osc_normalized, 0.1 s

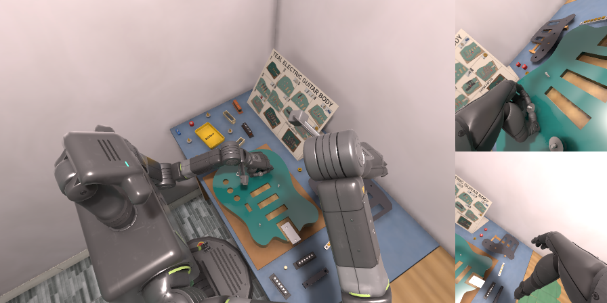R 446 -183 1339, 0 0 -100, 100 0 0, 96, tips 15 -12 123, 21 106 124, 4 106 125, -13 107 122, -28 104 102. L 441 121 872, 2 0 -100, -96 27 -2, 8, tips 17 -31 106, 18 -62 108, 7 -45 63, -10 -43 56, -22 -42 51. Base. Camera 126 -319 1890, 21 50 -84, 86 -51 -9

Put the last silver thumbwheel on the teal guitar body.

[0.000, 0.000, 0.000, 0.000, 0.000, 0.000, -1.00, 0.000, 0.000, 0.000, 0.000, 0.000, 0.000, 0.000, 0.000, 0.000, 0.000, 0.000, 0.000, 0.000, 0.000, 0.000, -0.001, -0.002, 0.000, 0.000, 0.001, -0.042, 1.00, 0.000, 0.000, 0.000, 0.000, 0.000, 0.000, 0.000, 0.000, 0.000, 0.000, 0.000, 0.000, 0.000, 0.000, 0.000, 0.000, 0.000, 0.000]
